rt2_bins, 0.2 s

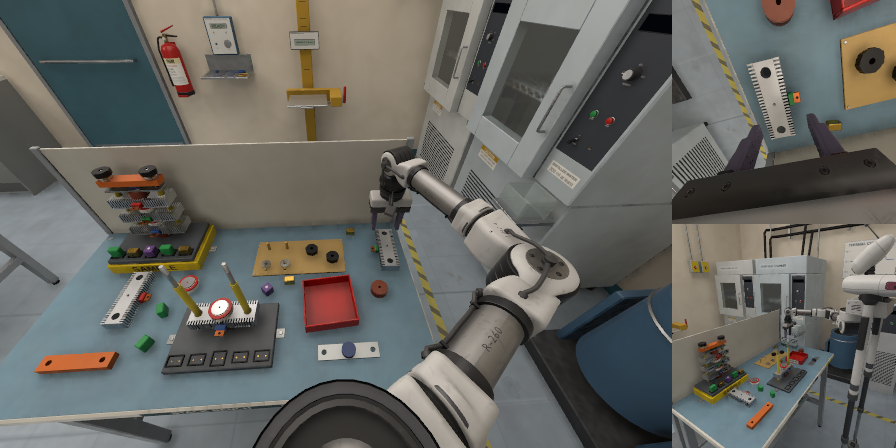R 813 -92 116, 2 0 -100, -11 99 0, 62. Base. Camera 252 8 645, 72 7 -69, 9 -100 0

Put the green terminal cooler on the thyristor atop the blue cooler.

0 129 123 111 128 128 128 21 128 128 128
